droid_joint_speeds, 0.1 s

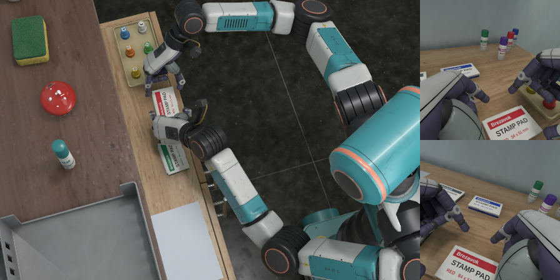R joints -7 65 28 96 91 -67 2, 464 -484 59, 1 42 -91, 100 -3 0, 45, tips 15 4 122, 15 91 122, 6 36 87, -9 32 78, -18 32 70. L joints 55 -23 -62 70 19 -59 78, 468 -414 57, -18 -67 -72, -98 21 4, 46, tips 15 -3 122, 16 -92 121, 7 -36 87, -9 -31 79, -19 -32 71. Torso joints 305. Camera 547 327 1707, -9 -36 -93, -96 28 -1

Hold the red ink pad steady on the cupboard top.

[0.09, -0.10, 0.07, 0.08, -0.11, -0.14, 0.05, 0.52, 0.000, 0.000, 0.000, 0.000, 0.000, 0.000, 0.000, 0.000, 0.000, 0.000, 0.000, 0.000, 0.000, 0.000, 0.000, 0.01, -0.01, 0.03, 0.06, -0.02, -0.06, -0.01, 0.50, 0.000, 0.000, 0.000, 0.000, 0.000, 0.000, 0.000, 0.000, 0.000, 0.000, 0.000, 0.000, 0.000, 0.000, 0.000, -0.035]
